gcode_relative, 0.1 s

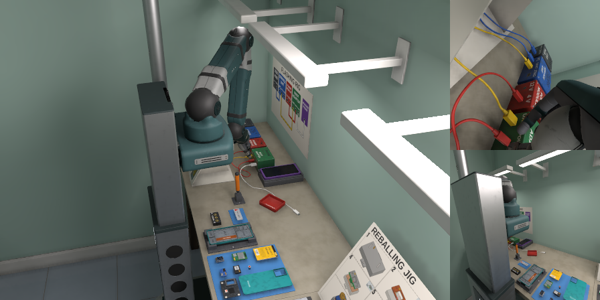R 313 306 76, 38 -6 -93, 23 97 3, 6, tips 15 32 124, 16 61 125, 6 44 74. Base. Camera -165 -1259 1095, 19 83 -52, 97 -24 -3

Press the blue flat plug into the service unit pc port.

G91 G1 X-1.2 Y0.8 Z-1.7 A-1.3 B-0.2 C1.4 S7.0
